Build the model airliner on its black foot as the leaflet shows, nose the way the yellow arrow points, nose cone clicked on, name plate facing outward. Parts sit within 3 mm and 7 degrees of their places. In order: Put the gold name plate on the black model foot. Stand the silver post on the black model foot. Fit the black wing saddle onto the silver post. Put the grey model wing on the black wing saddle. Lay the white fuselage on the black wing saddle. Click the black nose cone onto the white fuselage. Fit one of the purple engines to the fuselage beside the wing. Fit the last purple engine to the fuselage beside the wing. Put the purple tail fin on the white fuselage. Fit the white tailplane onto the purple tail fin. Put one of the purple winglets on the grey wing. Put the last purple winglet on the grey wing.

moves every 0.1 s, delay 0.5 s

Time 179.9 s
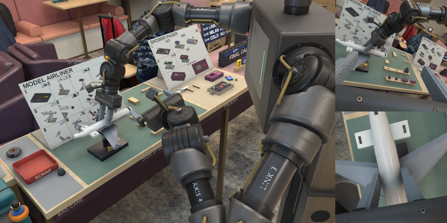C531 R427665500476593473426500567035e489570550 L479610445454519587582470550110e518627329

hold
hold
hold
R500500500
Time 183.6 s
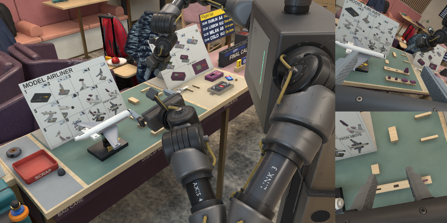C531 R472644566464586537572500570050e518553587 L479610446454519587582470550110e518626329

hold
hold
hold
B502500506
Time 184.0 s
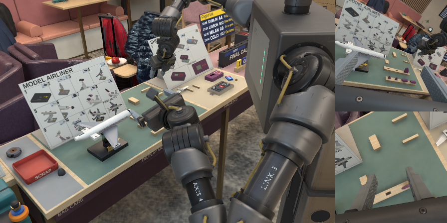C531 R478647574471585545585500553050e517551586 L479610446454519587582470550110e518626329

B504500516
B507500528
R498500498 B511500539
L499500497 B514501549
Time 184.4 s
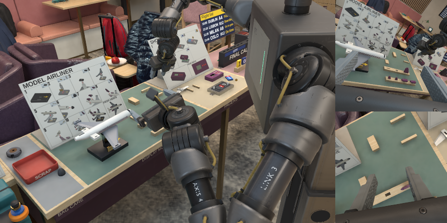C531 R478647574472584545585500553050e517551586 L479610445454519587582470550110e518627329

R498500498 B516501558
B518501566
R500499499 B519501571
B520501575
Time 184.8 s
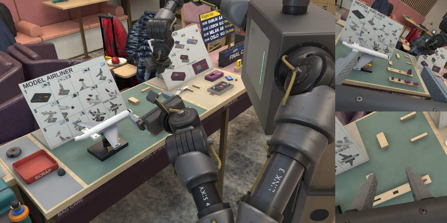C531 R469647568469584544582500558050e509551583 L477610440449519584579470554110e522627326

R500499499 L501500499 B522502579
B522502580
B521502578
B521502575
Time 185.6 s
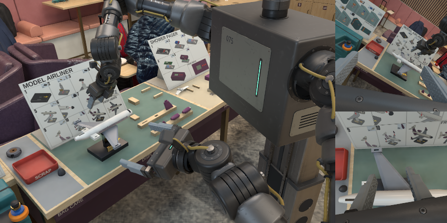C531 R415647505454584527551500586050e448551537 L475610391420519556550470581110e561626307

B511501540
R501500502 B508501529
L500499502 B505501518
B502500509
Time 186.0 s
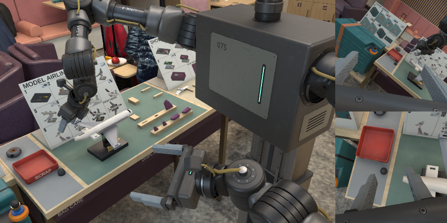C531 R399647467449584517532500595050e424551504 L481610368410519538532470590110e583626303

R500500503 L500499503 B500500512
B499500523
R501499499 B500500530
B500500523
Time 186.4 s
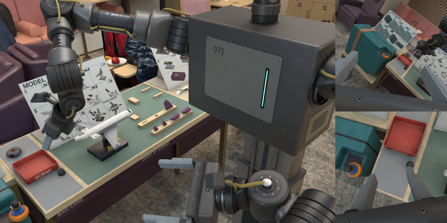C531 R394647446448584512522500598050e413551483 L486610356406519528522470593110e597626303

R501499498
hold
R498501504
hold
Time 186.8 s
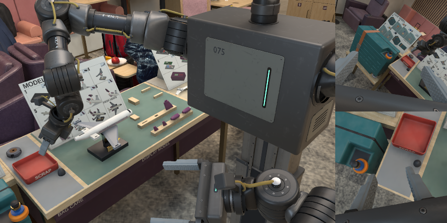C531 R394647439447585509517500599050e411551477 L490610354405519523517470594110e602627305

hold
hold
R500506505500504501500
R498514515500508501500
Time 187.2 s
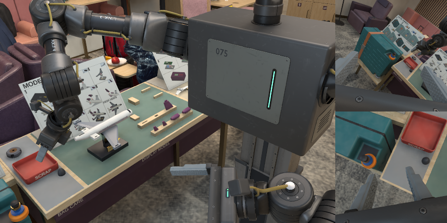C531 R394647433447584508514500599050e410551470 L493610351404519521515470594110e607627306

R495522523501512501500
R494526527501515501500
R496529529501516501500
R497528529501517502500
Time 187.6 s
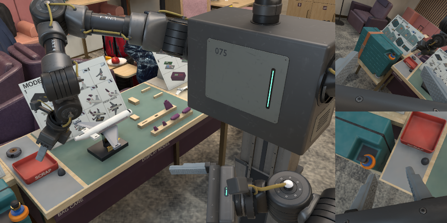C531 R394647433447584508515500599050e410551471 L493610351404519521515470594110e607627306

R496528528501517502500
R496529528501516502500
R496530529501517501500e498520499
R497528526501516501500e499518498
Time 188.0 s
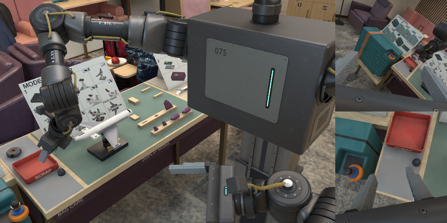C531 R392657443448583519533500594050e409557470 L493610352404519521515470594110e607627306

R498524520500513501500e500515499
R499519513500509501500e500513499
R500510506500505501500e500508499
R501503502
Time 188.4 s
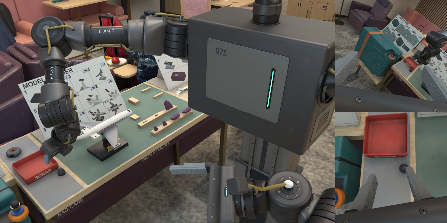C531 R390669455452582532555500584050e408567470 L493610351404519521515470594110e607626306

hold
hold
R499511501e501512502
R498522502e502522503
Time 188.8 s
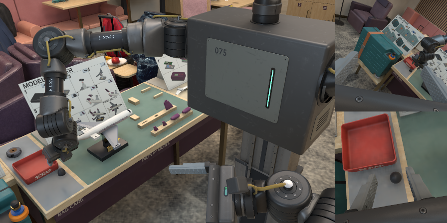C531 R388678463457581540569500573050e408573470 L493610351404519521515470594110e607626306

R498528503e503526501
R499528501e503525503
R500524500e503521501
R501517501e502513500
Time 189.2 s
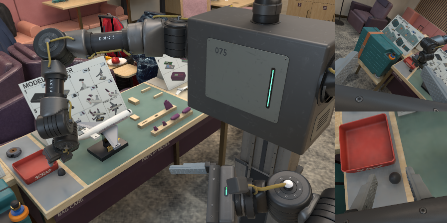C531 R388679463457581540569500572050e408574470 L493610351404519521515470594110e607627307

R501508500e501506499
hold
hold
R500500500500500500460
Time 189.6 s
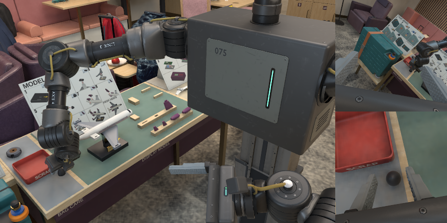C531 R388691464457581541569500572050e409584470 L493610351404519521515470594110e607627306

R500500500500500500460
R500500500500500500460
R500499500500500500460
R500500500500500500468
R500500500
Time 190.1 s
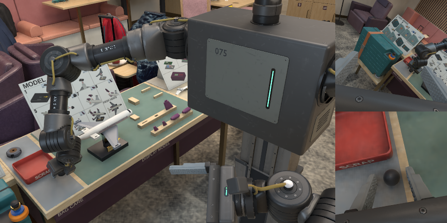C531 R388694464457581541569500572050e410588470 L493610351404519521515470594110e607627306

R500498500
R502490498
R504480495
R510472488498501499500
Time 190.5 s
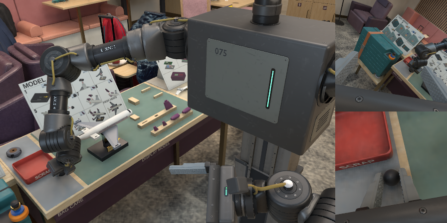C531 R388694464457581541569500572028e410588470 L493610351404519521515470594110e607627306

R516468481495502499500
R515473481490503498500
R511481485485505498500
R508485487482505498500
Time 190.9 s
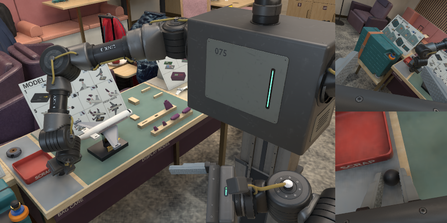C531 R388692463457581540569500573028e410587470 L493610351404519521515470594110e607627306

R507485488482505498500
R506484487481505498500
R506484486481505498500
R505484486482505499500
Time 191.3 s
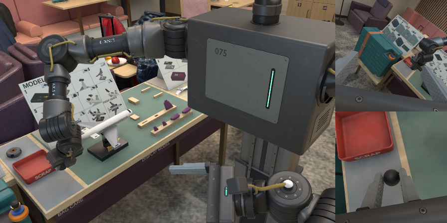C531 R394680457459584535570505571028e409579473 L493610351404519521515470594110e607627306

R504483486482505499500
R503483487482505500500
R502483488482505500500
R501482488481505500500
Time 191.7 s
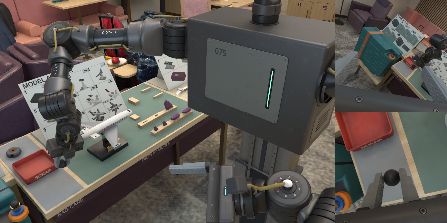C531 R397674452465592515576519562028e410574489 L493610352404519521515470594110e607627306

R500481488481505501500
R499480488482505502500
R498481488482504502500
R496481488482505502500
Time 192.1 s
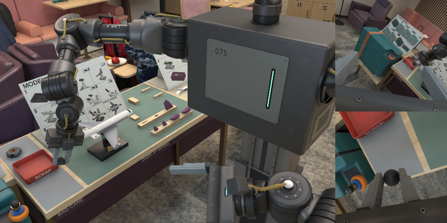C531 R399667446467594493581532550028e414572505 L493610351404519521515470594110e607627306

R495482489482505502500
R493485492485504502500
R493491495489503502500
R496496497494501501500
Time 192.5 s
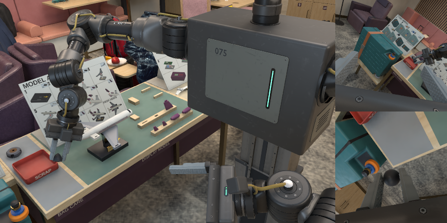C531 R399659441465589471584543533028e421572519 L493610351404519521515470594110e607627306

hold
R500500500499500500500
hold
hold
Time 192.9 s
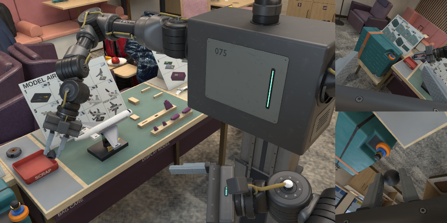C531 R397652436461579453585551516027e427573529 L493610351404519521515470594110e607627306

B499500499
B494500492
B485500479
B475501464
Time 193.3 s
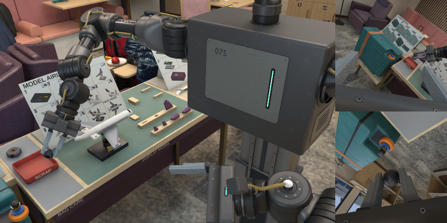C531 R396651436460576449584552512027e428573530 L493610351404519521515470594110e607627306

R503498505 L502498505 B465502450
B458502441
B452503434
B450503429
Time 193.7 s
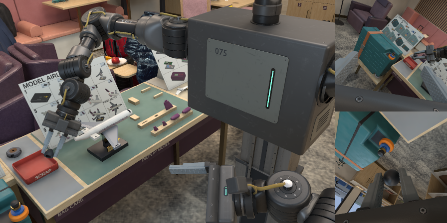C531 R397651437460576449585552511027e430573532 L492610352404519522515470594110e607627307

R501499499 L501500499 B448503427
B450503431
B454503435
B461502445
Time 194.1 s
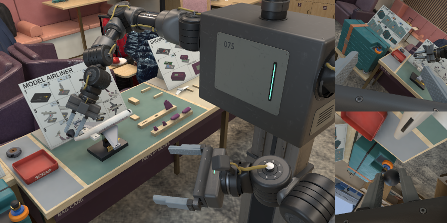C531 R408651470453576455585552499027e455573559 L491610373408519535528470591110e598627311

B469501458
L497501495 B478501471
R496501496 B490501485
R496501496
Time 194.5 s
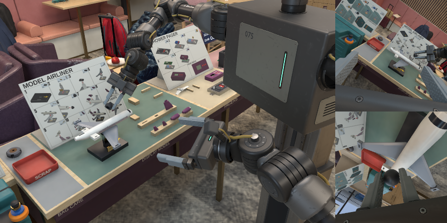C531 R435651517444576466583552481027e499573594 L495610403418519553547470583110e586627321

L497502498
hold
hold
hold
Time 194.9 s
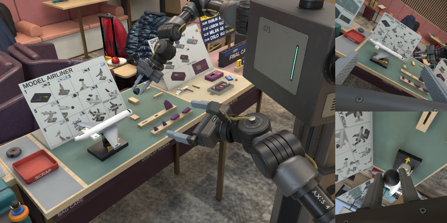C531 R458650543440575473580553470027e531573610 L502609422425519564558471576110e580627328

hold
hold
hold
hold
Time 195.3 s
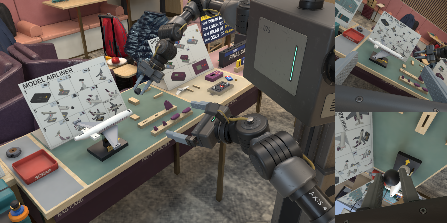C531 R457651542440576474580552470027e532573610 L501610422426519564558470576110e580627328

hold
R500502496497501503500 B500500500
R498505490493502506500
R497509487490503508500
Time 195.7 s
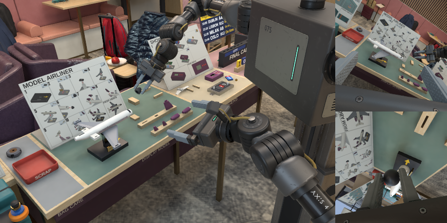C531 R458651543440576474580552469027e532573610 L502610423426519565558470576110e580627328

R496511486488504510500
R496512486487505512500
R497511488487505512500
R498510490489504510500
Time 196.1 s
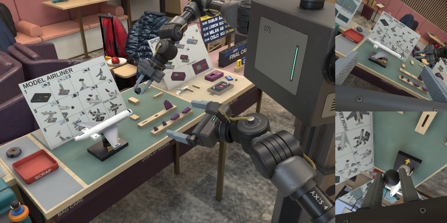C531 R458651542439575473579553468027e532573610 L502610422426519565558470576110e580627328

R498508493492503508500
R499505496
hold
hold
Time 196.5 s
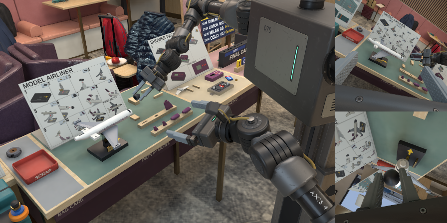C531 R456656536429561466570556455027e529577609 L502610422426519565558470576110e580627328

hold
R499507499499500500500
R497515498
R496520497499499500500
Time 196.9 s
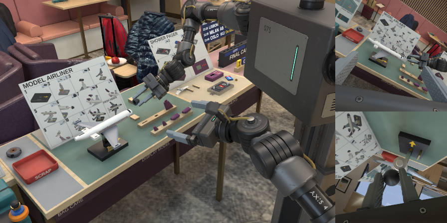C531 R456659533421549462562557445027e524583605 L502610422426519565558470576110e580627328

R495520496
R495514495
R495505494
R495501494
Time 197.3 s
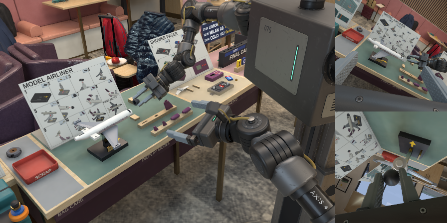C531 R456660533421549462562556445027e523583605 L502610422426519565558470576110e580627328

R496500496
R497500497
R497499498
R498499498
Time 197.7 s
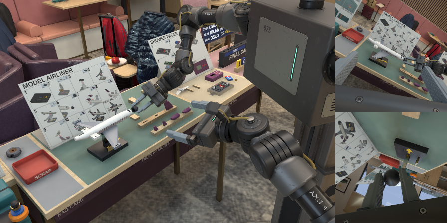C531 R454668531422548461562556445027e518588601 L502610422426519565558470576110e580627328

R498500497
hold
hold
hold
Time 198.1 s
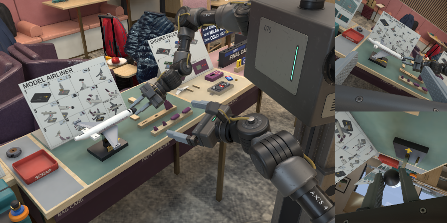C531 R452668529422548461562556445027e516589600 L502610422426519565558470576110e580627328

R498500498
R496500495
R494499493
R494500493
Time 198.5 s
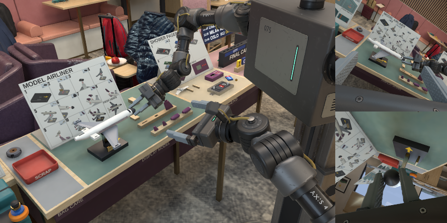C531 R451668528422548461562556445027e516589599 L502610422426519565558470576110e580627328

R495500494
hold
R499501499
R502501502
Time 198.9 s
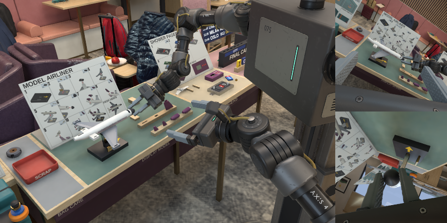C531 R450668527422548461562556445027e515590599 L502610423426519565558470576110e580627328

R504501505
R506500506
hold
R502500502
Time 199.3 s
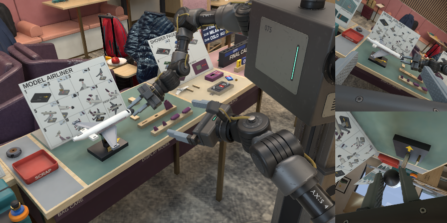C531 R450668527422549461562556445027e514590598 L502609423426519565558470576110e580627328

hold
hold
R497499497
R495499495
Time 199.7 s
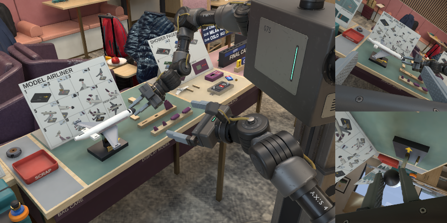C531 R451668529422548461562556445027e516589599 L502610422426519565558470576110e580627328

R494500494
R494500493
R493499492
R493500492
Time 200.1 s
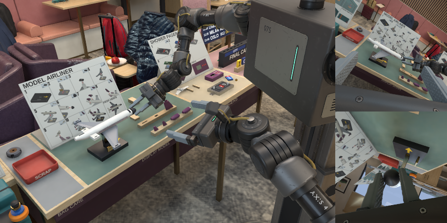C531 R452668529422548461562556445027e516589600 L502610422426519565558470576110e580627328

R493501492
L498501498
R497501496500499500500
R500502499
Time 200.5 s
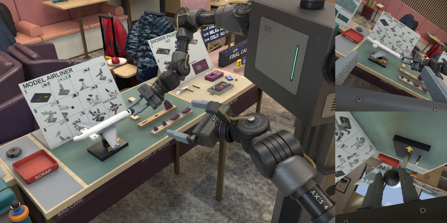C531 R450668527422548461562556445027e515590599 L502610423426519565558470576110e580627328

R503502502
R505502504
R506501505
R505500505
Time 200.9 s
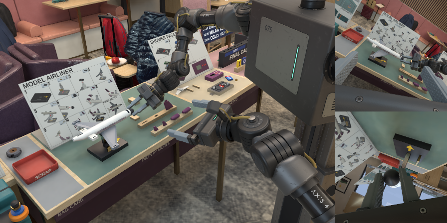C531 R450667527421548462562556445027e514590598 L502609423426519565559470576110e580627328

R503500503
R502500502 L500500501
hold
R501500501500500500500
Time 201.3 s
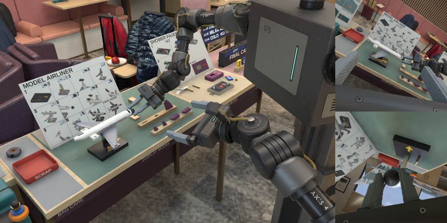C531 R451668528422548461562556445027e515590599 L502610422426519564558470576110e581627328

R501500500 L501500499
hold
hold
R499500499
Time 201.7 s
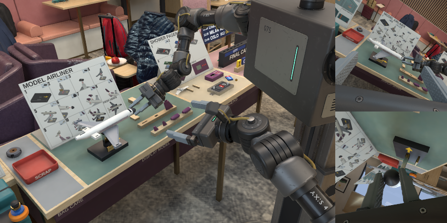C531 R451668529422548461562556445027e517589600 L502610422426519564558470576110e580627328

R498500497500500500516
hold
hold
hold
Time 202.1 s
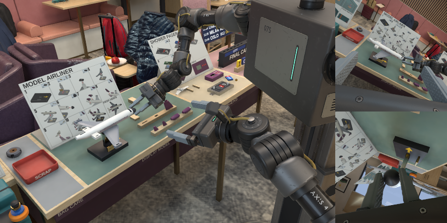C531 R452668529422548461562556445027e517589600 L502610422426519565558470576110e581627328

hold
hold
R501499501
R507496508
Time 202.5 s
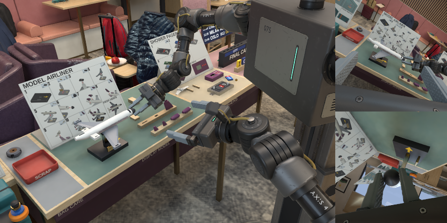C531 R451668528422548461562556445027e516590599 L502610422426519565558470576110e581627328

R514492514501498500500
R517491514502493498500
R516492508504487495500 L501499501
R514495504506484494500
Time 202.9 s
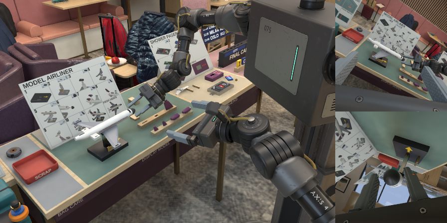C531 R451668528422548461562556445043e516590600 L502610422426519565558470576110e581627328

R512498501506483494500
R511500500507482494500
R512500500507482494500
R513500501508482495500
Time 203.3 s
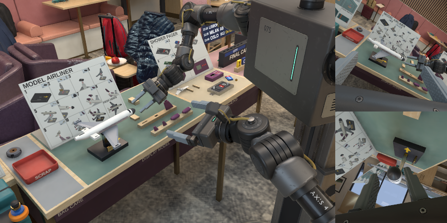C531 R456665533425551457567556451043e522586604 L502610422426519565558470576110e581627328

R513501502508483496500
R512501502508483496500
R512501501508482496500
R512501502509482497500
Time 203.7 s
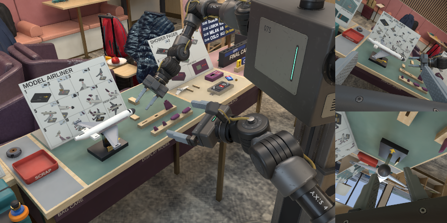C531 R462664534442561446580554475043e529579609 L502610422426519565558470576110e580627328

R513502502509482498500
R512502502509483498500
R512502503509483498500
R511502503509482499500
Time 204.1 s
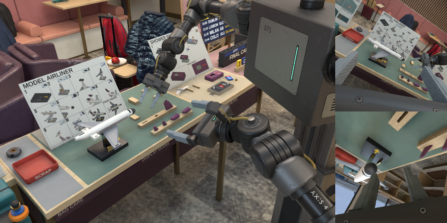C531 R467664535460570441586551502043e531576610 L502610423426519565558470576110e580627328

R512503503509482500500
R512502503509483501500
R511501503509483501500
R511502504509482502500
